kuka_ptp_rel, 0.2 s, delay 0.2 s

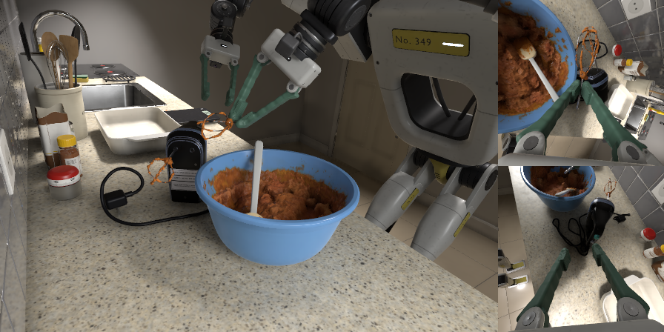R joints -21 132 39 108 -18 19 -104, 644 -220 188, 34 60 -72, 94 -22 26, 48. L joints 124 20 -78 87 -72 -14 3, 720 30 206, 48 -36 -80, 34 -77 54, 2. Torso joints 436. Camera 1019 547 381, -48 -77 -41, -86 51 5

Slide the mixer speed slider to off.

R: PTP_REL {A1 -3.09, A2 1.77, A3 0.72, A4 -2.37, A5 0.22, A6 -1.32, A7 5.56}
L: PTP_REL {A1 -0.06, A2 -3.50, A3 -0.69, A4 -6.06, A5 -0.75, A6 -1.77, A7 4.83}
L: GRIP(0.0)
